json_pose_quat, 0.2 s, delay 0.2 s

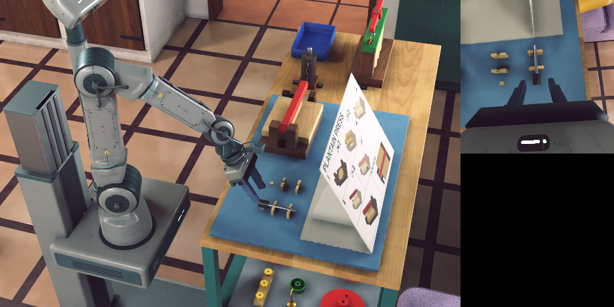R 420 118 75, 47 0 -88, 1 -100 0, 46. Base. Camera 813 -1171 1398, -26 71 -66, 95 31 -4
{"arm": {"position": [0.420, 0.118, 0.075], "rotation": [0.000, -0.970, -0.003, -0.244], "gripper": 0.046}, "base": [0.000, 0.000, 0.000]}

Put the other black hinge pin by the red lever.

{"arm": {"position": [0.424, 0.119, 0.064], "rotation": [0.000, -0.970, 0.006, -0.244]}}
